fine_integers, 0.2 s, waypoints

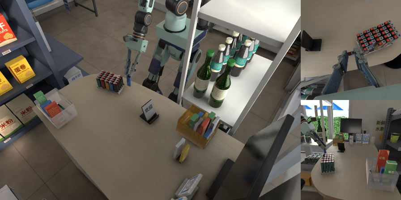R 505 40 125, 57 10 -82, 16 -99 -1, 20. Base. Camera 1054 640 866, -49 -40 -77, -64 77 0
50482,3977,12458,-29286,-2370,-9246,2040,0,0,0

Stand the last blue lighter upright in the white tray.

48396,1606,12641,-29007,-2835,-9533,1084,11,5,0
